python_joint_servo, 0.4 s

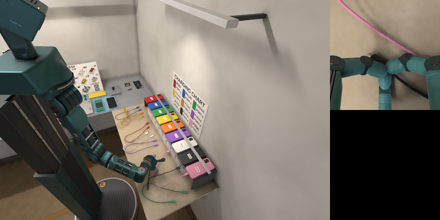R joints 21 2 75 68 -84 79, 420 52 3, 17 42 -89, -33 -83 -46, 1, tips 0 -6 130, 9 5 136, -8 5 136. Torso joints 822. Base. Camera 445 -523 1016, 5 74 -67, 100 -4 3
arm.servo_j([0.358, 0.038, 1.318, 1.184, -1.466, 1.377])
arm.gripper.move(0.001)
arm.move_thumb(0.000, -0.006, 0.130)
arm.move_index(0.009, 0.005, 0.136)
arm.move_middle(-0.008, 0.005, 0.136)
torso.move(0.822)
base.move(0.000, 0.000, 0.000)

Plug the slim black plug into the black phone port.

arm.servo_j([0.352, 0.022, 1.342, 1.182, -1.459, 1.380])
arm.gripper.move(0.000)
arm.move_thumb(0.000, -0.004, 0.131)
arm.move_index(-0.004, -0.002, 0.126)
arm.move_middle(0.005, -0.003, 0.126)
base.move(0.000, 0.000, 0.001)
